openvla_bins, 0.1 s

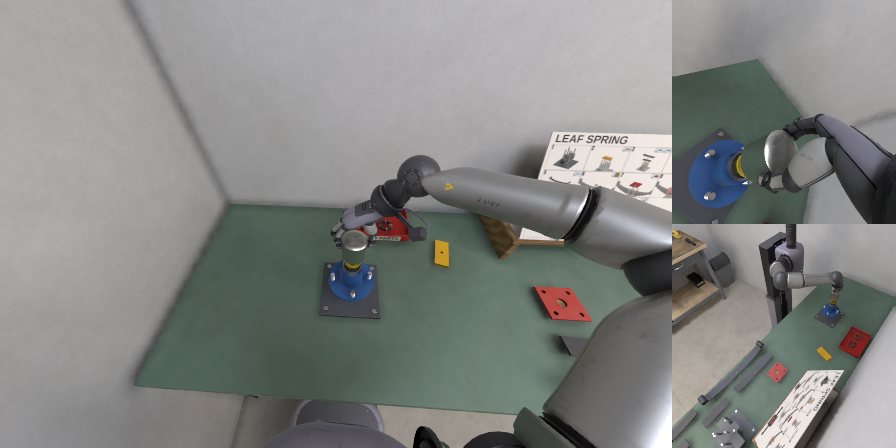R 42 42 504, 0 66 75, -100 -4 4, 51, tips 12 8 105, 20 71 105, 6 71 105, -9 36 47. Base. Head 4 49. Camera 645, 0 -66 -75

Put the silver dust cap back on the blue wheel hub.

128 134 134 128 128 128 114 128 128 128 128 128 128 128 128 128 128 128 128 128 128 128 128 128
